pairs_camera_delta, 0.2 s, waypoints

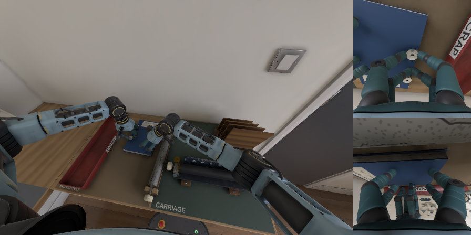R -151 119 626, -57 43 70, -26 71 -65, 61, tips 19 -38 131, 19 39 131, -19 38 131, -19 -38 131. L -248 92 661, 0 61 79, -100 -3 2, 18, tips 19 17 130, 19 -17 131, -19 -5 126, -19 5 126. Base. Camera 586, 0 -68 -74

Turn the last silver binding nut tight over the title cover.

R: position x=+1 y=+7 z=+8 rotation rx=-0.1 ry=+0.1 rz=+0.0 grip=-15 thumb thumb_x=+1 thumb_y=+4 thumb_z=-1 index index_x=+0 index_y=-10 index_z=+0 middle middle_x=+0 middle_y=-1 middle_z=+0 ring ring_x=+0 ring_y=+1 ring_z=+0 | L: position x=+7 y=+1 z=+0 rotation rx=-0.6 ry=+12.9 rz=+13.9 grip=-15 thumb thumb_x=+0 thumb_y=-25 thumb_z=-13 index index_x=+0 index_y=+36 index_z=-21 middle middle_x=+0 middle_y=+22 middle_z=-14 ring ring_x=+0 ring_y=-22 ring_z=-14 | base forward=+0 left=+0 turn_left=+0.0
